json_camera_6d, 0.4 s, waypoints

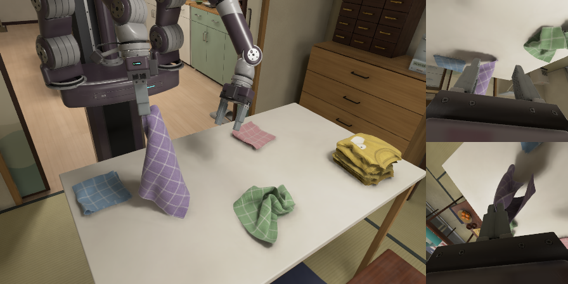R -168 -79 703, 9 96 27, -25 -24 94, 4. L 47 -58 922, -32 95 4, 80 29 -53, 60. Base. Camera 1420, 4 -83 -56
{"right": {"position": [-0.168, -0.079, 0.703], "rotation": [-0.964, 0.150, -0.220, -0.251, -0.239, 0.938], "gripper": 0.004}, "left": {"position": [0.047, -0.058, 0.922], "rotation": [0.513, 0.137, 0.847, 0.798, 0.287, -0.530], "gripper": 0.060}, "base": [0.000, 0.000, 0.000]}

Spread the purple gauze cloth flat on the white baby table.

{"right": {"position": [-0.172, -0.136, 0.684], "rotation": [-0.951, 0.188, -0.246, -0.271, -0.121, 0.955], "gripper": 0.006}, "left": {"position": [0.047, -0.058, 0.922], "rotation": [0.513, 0.137, 0.847, 0.799, 0.286, -0.530], "gripper": 0.060}, "base": [0.000, 0.000, 0.000]}
